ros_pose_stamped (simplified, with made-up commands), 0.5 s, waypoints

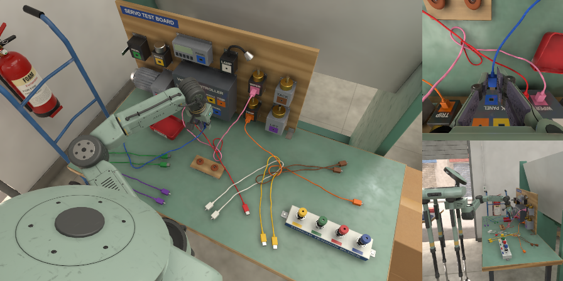R 728 161 97, 22 0 -98, -1 100 0, 17. Base. Camera 144 -228 1008, 48 30 -83, 45 -89 -6
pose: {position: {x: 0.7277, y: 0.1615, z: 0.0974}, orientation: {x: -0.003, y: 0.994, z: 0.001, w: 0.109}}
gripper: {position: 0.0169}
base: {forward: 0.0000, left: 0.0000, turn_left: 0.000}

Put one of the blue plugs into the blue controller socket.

pose: {position: {x: 0.7608, y: 0.1582, z: 0.0854}, orientation: {x: -0.005, y: 0.994, z: 0.001, w: 0.113}}
gripper: {position: 0.0001}
base: {forward: -0.0001, left: 0.0001, turn_left: 0.000}
